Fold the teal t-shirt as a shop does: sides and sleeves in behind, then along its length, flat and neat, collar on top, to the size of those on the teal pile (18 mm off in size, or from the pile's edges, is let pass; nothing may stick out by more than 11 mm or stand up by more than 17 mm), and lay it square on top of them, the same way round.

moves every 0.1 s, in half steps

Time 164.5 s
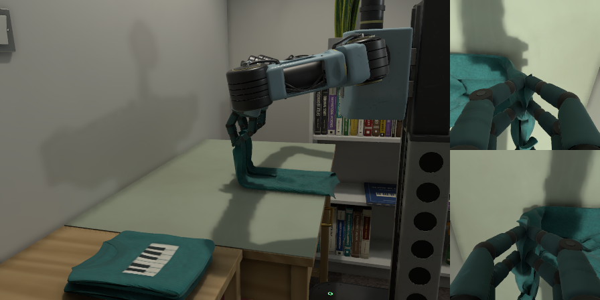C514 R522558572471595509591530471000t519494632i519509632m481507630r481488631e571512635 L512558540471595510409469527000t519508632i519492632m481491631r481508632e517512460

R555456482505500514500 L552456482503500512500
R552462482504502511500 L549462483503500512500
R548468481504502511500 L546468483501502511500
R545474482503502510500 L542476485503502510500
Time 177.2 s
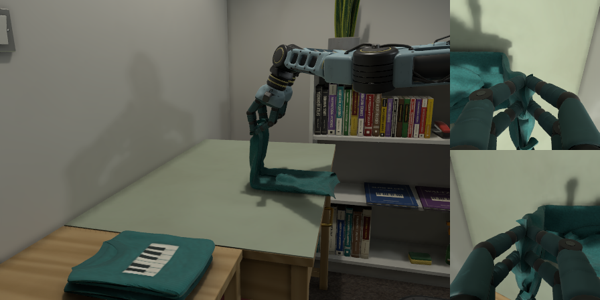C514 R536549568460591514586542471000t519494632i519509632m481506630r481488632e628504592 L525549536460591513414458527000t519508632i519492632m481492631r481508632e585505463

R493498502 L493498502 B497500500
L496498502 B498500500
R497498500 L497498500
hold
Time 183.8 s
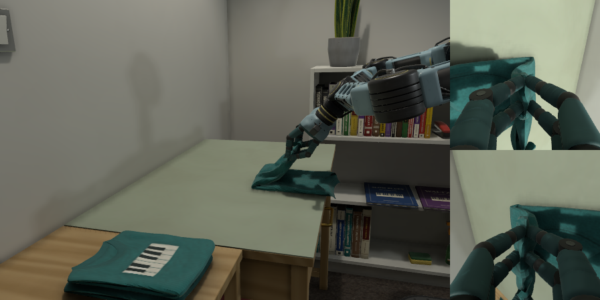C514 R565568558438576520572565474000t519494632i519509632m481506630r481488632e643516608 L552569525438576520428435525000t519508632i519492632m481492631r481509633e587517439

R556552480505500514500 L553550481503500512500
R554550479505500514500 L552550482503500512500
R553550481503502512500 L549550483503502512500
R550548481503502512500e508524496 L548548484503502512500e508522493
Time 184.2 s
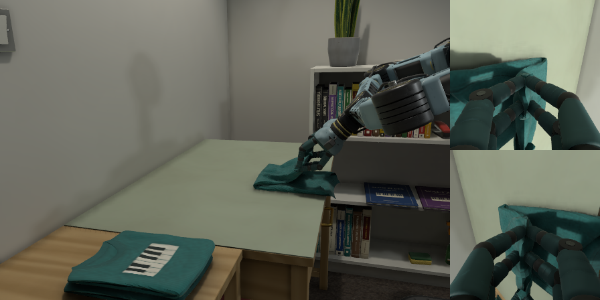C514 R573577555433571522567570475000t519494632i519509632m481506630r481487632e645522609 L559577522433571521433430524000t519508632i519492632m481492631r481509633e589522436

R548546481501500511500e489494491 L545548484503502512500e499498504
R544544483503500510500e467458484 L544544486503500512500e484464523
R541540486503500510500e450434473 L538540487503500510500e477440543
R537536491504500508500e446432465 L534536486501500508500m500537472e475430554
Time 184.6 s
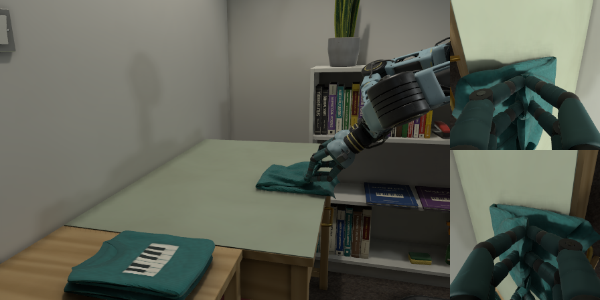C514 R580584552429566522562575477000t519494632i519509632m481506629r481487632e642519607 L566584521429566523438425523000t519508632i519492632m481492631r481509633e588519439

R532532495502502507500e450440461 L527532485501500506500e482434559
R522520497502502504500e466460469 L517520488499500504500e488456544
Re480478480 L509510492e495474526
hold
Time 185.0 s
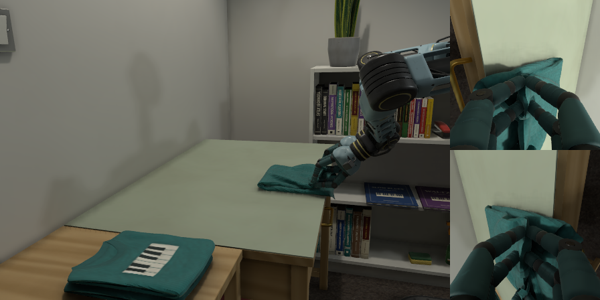C514 R583587551427564523560577477000t519494632i519509632m481505629r481487632e636511602 L569587519427564523440423523000t519508632i519492632m481492631r481509633e586511446

hold
hold
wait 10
L503498500502500501500
hold
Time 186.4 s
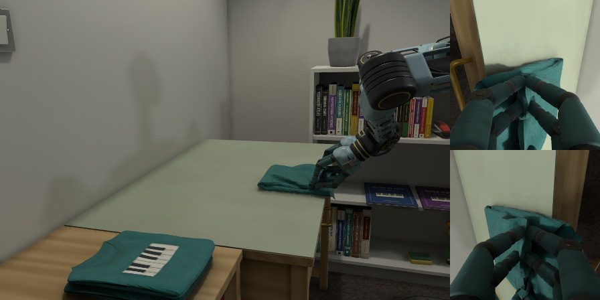C514 R583587551427564524560576477000t519494632i519509632m481505629r481487632e635511602 L569587519427564523440424523000t519508632i519492632m481492631r481509633e586511446

hold
hold
hold
hold
hold
R501500498
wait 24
R500496500 L500498500
R499494502t500523485i500466476m500473481r500534477 L497494500t500478486i500533476m500530479r500465475
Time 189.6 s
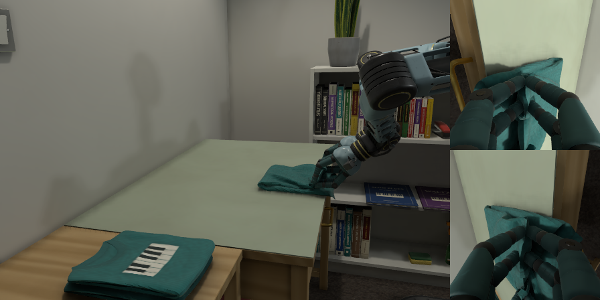C514 R583587551427564524560576477000t519494632i519509632m481505629r481487632e635511601 L569587519427564523440423523000t519508632i519492632m481492631r481509633e586511446

R496492502t500498497i500493494m500499497r500509494 L496492502t500502497i500506494m500504495r500493493
R496492502t500474499i500522499m500526502r500481499 L496492502t500525500i500476500m500476501r500523499
R496490502t500467500i500530500m500533502r500473500 L496492502t500528501i500468500m500469501r500530499
R494490501t500471500i500531501m500533501r500470500 L494492501t500527500i500468500m500468500r500532499
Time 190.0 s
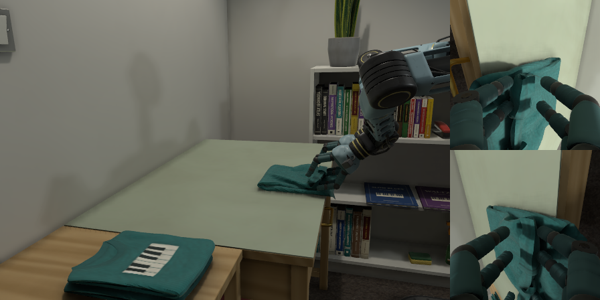C514 R582586552427564524560576477044t519468632i519529632m481529632r481470632e636510602 L568586519427564523440423523044t519531632i519472632m481471631r481529632e586510446

R494490501t500487500i500517500m500517500r500484500 L494490501t500513499i500483499m500483500r500517499
R494492501i500506499m500506499r500495499 L494490501m500494500r500506500
R496492502 L496490502
R496492502m500499500r500501500 L496492502m500501500r500499500
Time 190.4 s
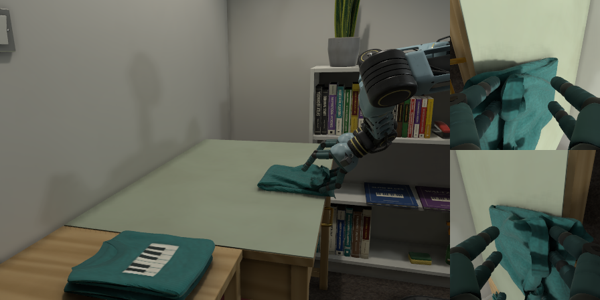C514 R581585552427564524560576477062t519460632i519539631m481540631r481461631e636509602 L567584520427564523440423523063t519540631i519461631m481460631r481540631e585509446

R496492502 L496492502t500499500
R496492502 L494492501
R496492502 L494492501
R496490502 L494492501
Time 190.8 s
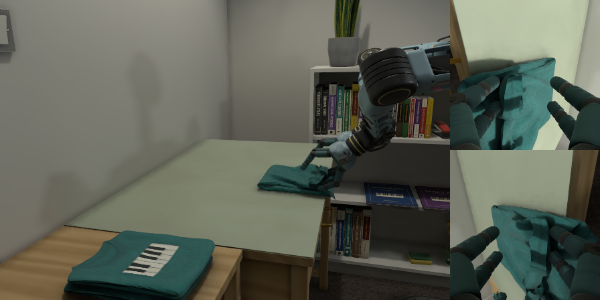C514 R580583552427565524560576477062t519460632i519539631m481539631r481461631e636508603 L566583520427564523440423523062t519539631i519461631m481461631r481539631e585508445

R496490502 L496490502
R496490502 L496490502
R496492502 L496490502
R496492502 L496492502
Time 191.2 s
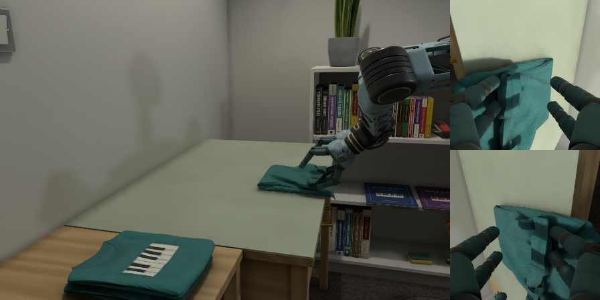C514 R579582553427564524560576477062t519460632i519539631m481539631r481461631e636508603 L565582520427564523440423523062t519539631i519461631m481461631r481539631e585508445

R497494500
L500496500
R508496496 L511496496
R519498495 L522496492
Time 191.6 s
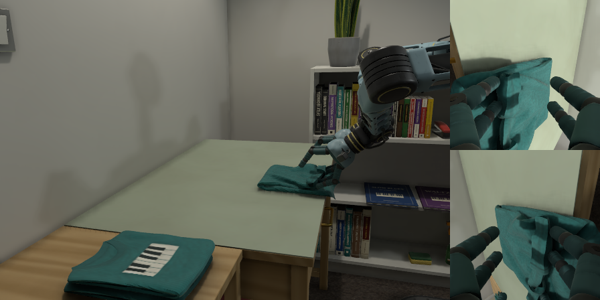C514 R579582553427564524560576477062t519460632i519539631m481539631r481461631e636507603 L565582520427564523440423523062t519539631i519461631m481461631r481539631e585507445

R530498491 L535498487
R538498487 L544498486e500502503
R544498486 L552498485e499500504
R547496486 L556498483
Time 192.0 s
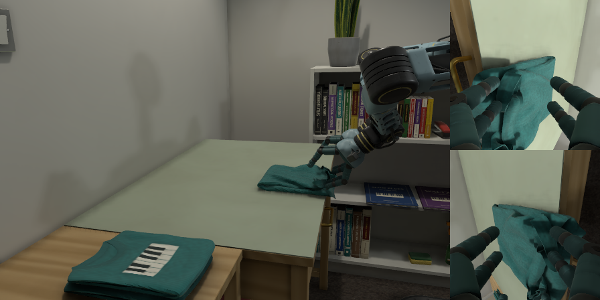C514 R585581551427564524560576477062t519460632i519539631m481539631r481461631e636508603 L572581518427564524440423523062t519539631i519461631m481461631r481539631e585508445

R548498484e496506495 L559498483
R548498484e495504494 L558498481
R548498484e495506494 L558498481
R544498486e496510492 L554498483
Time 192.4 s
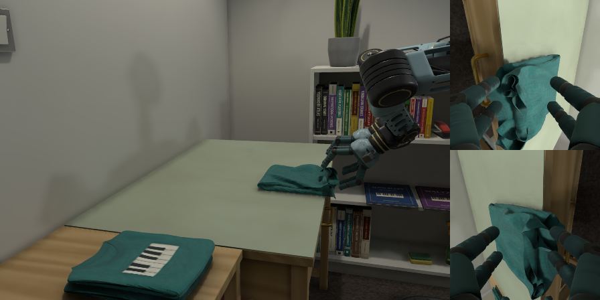C514 R593581548427564523560576477062t519460632i519539631m481539631r481461631e636509602 L581581515427564524440423523062t519539631i519461631m481461631r481539631e585509445

R540498488e496508495 L548498484e499500514
R534498489 L540498488
R523498493 L527498491
hold
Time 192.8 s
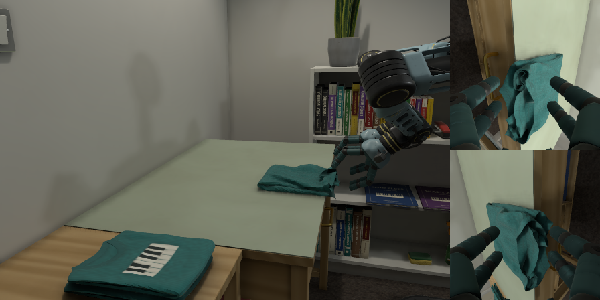C514 R598581547427564523560576477062t519460632i519539631m481539631r481461631e635510601 L587581513427564524440423523062t519539631i519461631m481461631r481539631e585510447

hold
hold
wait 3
R504496511t500502499i500496500m500496500r500504500 L496494492t500499500i500501500m500501500r500499500
R506492522502498501500t500506499i500490499m500490499r500510499e509480517 L492492484e499484484
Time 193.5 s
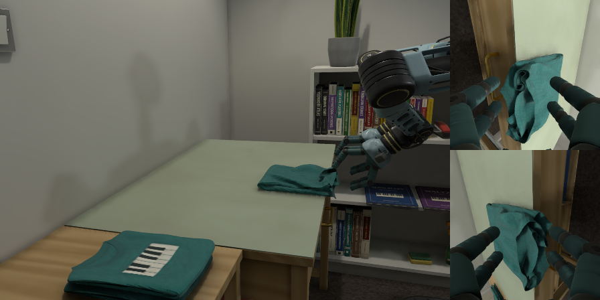C514 R598581547427564524560576477059t519462631i519537631m481537631r481463631e635510602 L587581513427564523440423523062t519538631i519461631m481461631r481539631e585510447

R510486536t500502500i500496500m500496500r500504500e514464524 L487486475501498498500e500474477
R511484544503498500500t500499500i500503500m500502500r500497500e518454529 L486484469e499466472
R512482550503498500500e521444529 L483482466503498500500e501462470
R511482551504498498500m500504500r500496500e519438525 L483482466503498500500e500462467
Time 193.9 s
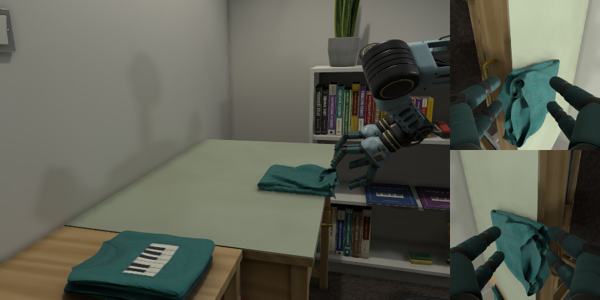C514 R599578554427564523560577479058t519462631i519537631m481536631r481463631e638504606 L584578508427564523439423521061t519538631i519461631m481461631r481538631e585505443

R510482549e518440516 L483484466503496500500e501464470
R508486542e515442514 L487486472e500468474
R508490526 L490490480
R505494514
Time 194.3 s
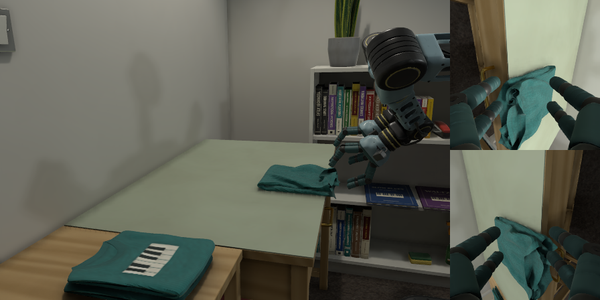C514 R601576561427564523561577480060t519462631i519538631m481538631r481462631e641495608 L582576504427564523439423520061t519538631i519461631m481461631r481538631e586500439

hold
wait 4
R501500498500498500500
L500498500
hold
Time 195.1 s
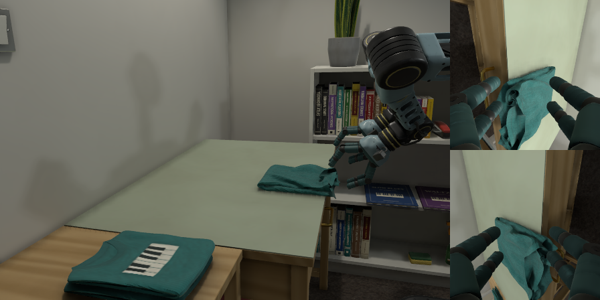C514 R601576561427564523561577480060t519462631i519538631m481538631r481462631e641494608 L582576503427564523439423520061t519538631i519461631m481461631r481538631e586499438

R500500500
hold
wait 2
Lt500511500i500503500m500503500r500509500
Lt500512502r500508501
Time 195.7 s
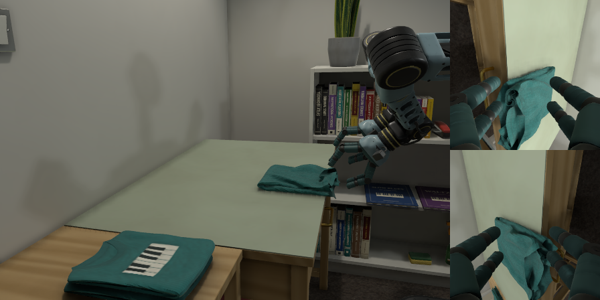C514 R600576561427564523561577480060t519462631i519538631m481538631r481462631e641494608 L581576504427564523439423520063t519540631i519462631m481462631r481540631e586499438

Lt500511502
Lt500509501r500505501
Lt500511500r500505501
Lt500511499r500505501
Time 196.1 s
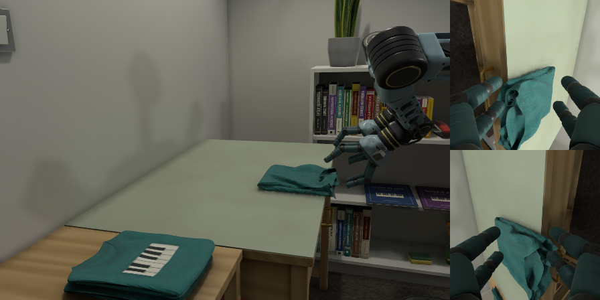C514 R600576561427564523561577480060t519462631i519538631m481538631r481462631e641494608 L581576504427564523439423520076t519556633i519464631m481464631r481548632e586499438

Lt500510498r500505500
Lr500506500
Lr500506500
Lr500505500
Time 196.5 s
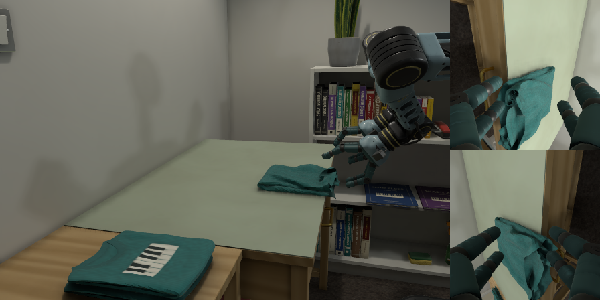C514 R600576561427564523561577480060t519462631i519538631m481538631r481462631e641494608 L581576504427564523439423520085t519565631i519464631m481464631r481555633e586499438

Lr500505499
Lr500505499
Lr500505499
Lr500504500
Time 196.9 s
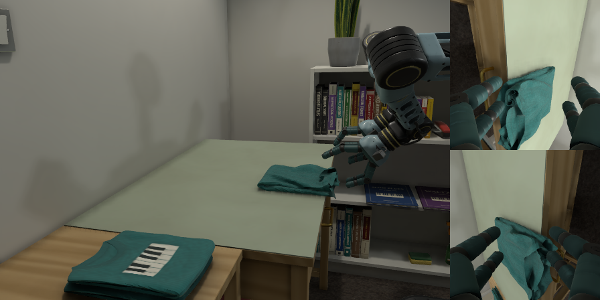C514 R600576561427564523561577480060t519462631i519538631m481538631r481462631e641494608 L581576504427564523439423520086t519565631i519464631m481464631r481561632e586499438

Rt500483500i500498500m500498500r500488500 Lr500504499
Rt500487502r500493501 Lr500504499
Rt500489501r500494501
Rt500491500r500496501 Lr500502500
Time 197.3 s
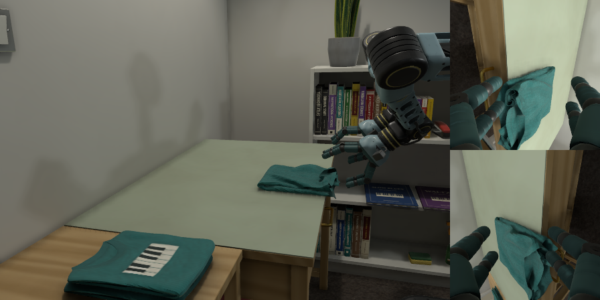C514 R600576561427564523561577480073t519448632i519536631m481536631r481454632e641494608 L581576504427564523439423520086t519565631i519464631m481464631r481565631e586499438

Rt500490500r500495501
Rt500490499r500495500
Rt500492499r500495500
Rr500495500
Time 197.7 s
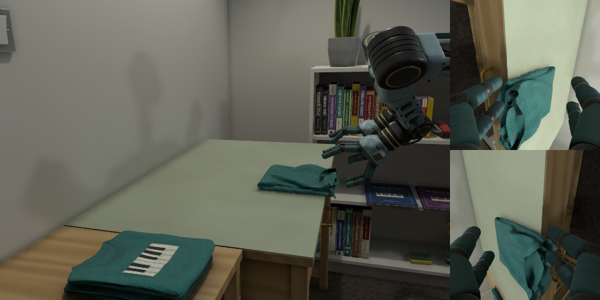C514 R600576561427564523561577480085t519435631i519536631m481536631r481449632e641494608 L581576504427564523439423520086t519565631i519464631m481464631r481566631e586499438

hold
Rr500496500
Rr500496500
Rr500496500
Rr500496500
Rr500496500
R501500498r500495499 L501500498
R501508498r500495499e496508495 L501510498e501506498
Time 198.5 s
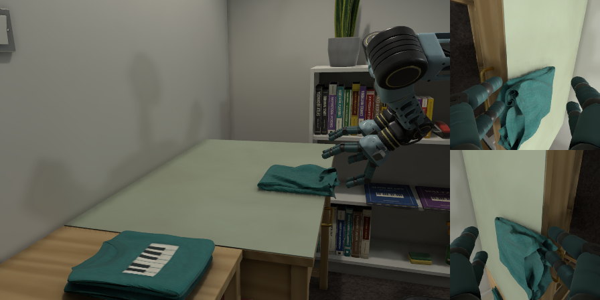C514 R600576561427564523561577480086t519434631i519536631m481536631r481439632e641494608 L581576504427564523439423520086t519565631i519464631m481464631r481566631e586499438

R501524498r500495499e496524495 L501526498e501524498
R503544500e497542498 L503544500e502542501
R503558500e497556498 L503558500e499554502
R503560500e497560498 L502560501e499556502
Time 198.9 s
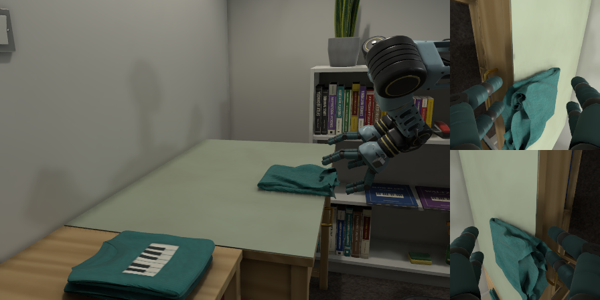C514 R600582561427564523561577480086t519434631i519536631m481536631r481434631e640500608 L581582503427564523439423520086t519565631i519464631m481464631r481566631e586504439

R501556498e498556499 L503556500e500554500
R500554500e500556500 L503554500e501554498
R500548500e502552501 L503548500e501550496
R500534500e504540501 L501536498e501542493
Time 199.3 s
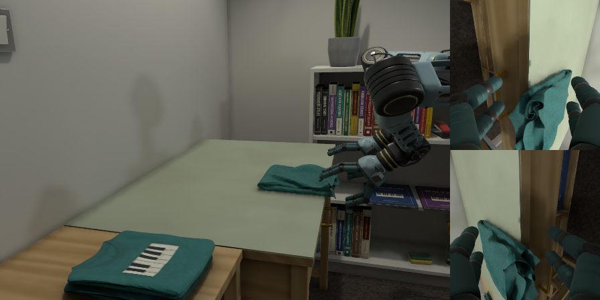C514 R600591561427564523561577480086t519434631i519536631m481536631r481434631e640509608 L582591503427564523439423520086t519565631i519464631m481464631r481566631e586514439

R501518498 Le501522498
hold
hold
hold
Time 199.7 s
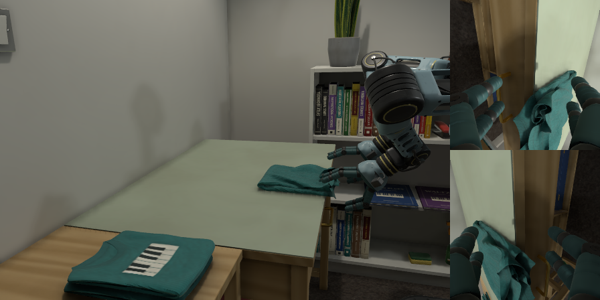C514 R600594561427564523561577480086t519434631i519536631m481536631r481434631e641511608 L582593503427564523439423520086t519565631i519464631m481464631r481566631e586516438

hold
R489500504 L489500504
R475500509 L475500509
R461500510 L463500515
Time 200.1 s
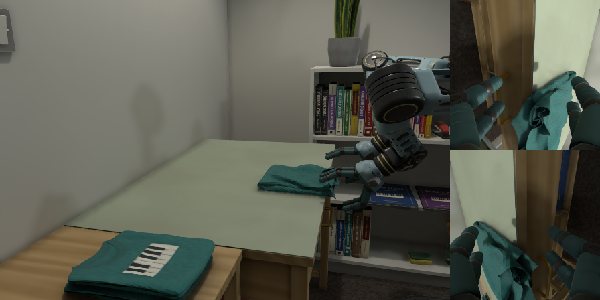C514 R598594561427564523561577480086t519434631i519536631m481536631r481434631e641511608 L579594504427564523439423520086t519565631i519464631m481464631r481566631e586516438

R456502511 L458502518
R455502506 L458502521
R459500501 L464500520
R465498496 L474500520
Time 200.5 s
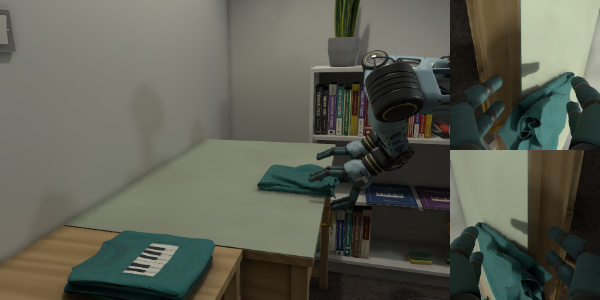C514 R591594562427564523561576480086t519434631i519536631m481536631r481434631e641511608 L573594507427564523439423520086t519565631i519464631m481464631r481566631e586515438

R473498492e488496486 L483498522
R481498488 L491498518
R487498487 L498498516
R491498485 L502500514
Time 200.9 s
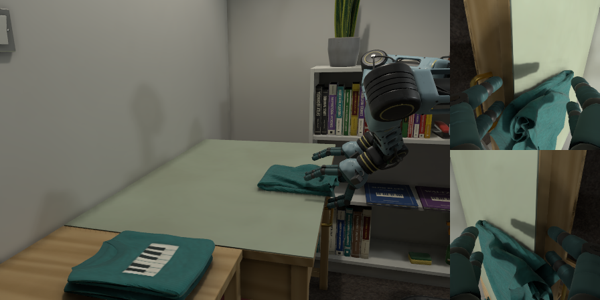C514 R587594561427564523561577480086t519434631i519536631m481536631r481434631e639510606 L571594510427564523439423520086t519565631i519464631m481464631r481566631e585515440

R494498482 L503498515
R494498478 L506498518
R494498475 L508498519e497496523
R494498472 L510498523
